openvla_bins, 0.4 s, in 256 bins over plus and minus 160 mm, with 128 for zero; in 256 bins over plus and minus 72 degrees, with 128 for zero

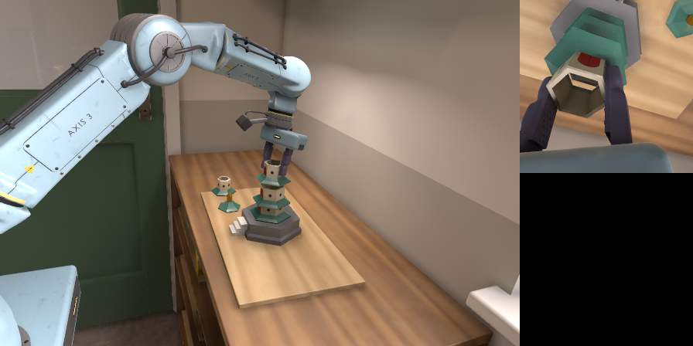R 18 -21 803, -23 95 20, -73 -31 61, 41. Camera 464, 6 -92 -39

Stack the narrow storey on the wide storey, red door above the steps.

127 130 129 128 128 128 112
